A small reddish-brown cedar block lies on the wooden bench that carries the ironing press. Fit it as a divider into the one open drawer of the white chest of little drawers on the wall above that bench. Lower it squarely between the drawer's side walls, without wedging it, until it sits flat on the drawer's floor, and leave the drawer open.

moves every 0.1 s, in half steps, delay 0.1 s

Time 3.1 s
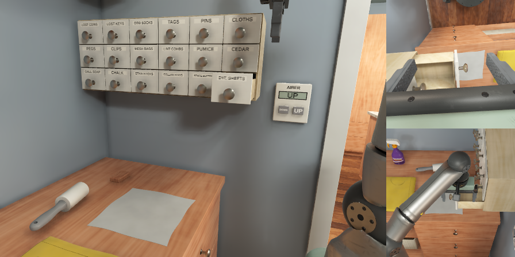C513 R552483418500600500468500405110e585464344

hold
R480506498501500502500
R450516498502500503496
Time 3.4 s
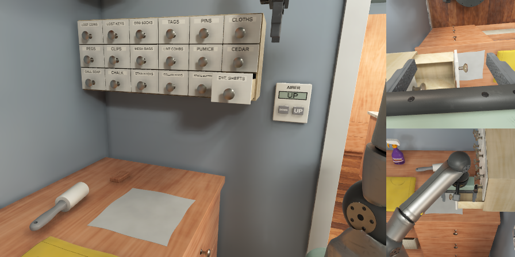C513 R552483418500600500468500405110e585464344

R421524497500500504500
R404528496501500506500
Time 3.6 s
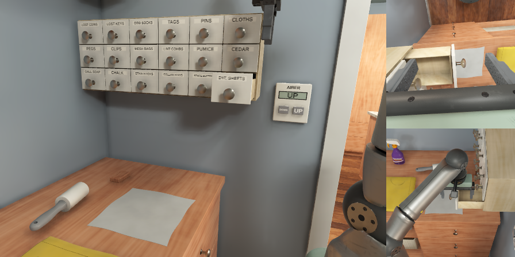C513 R545485418498600501468500405106e584464344

R396530496503500508500
R395530494503500508496
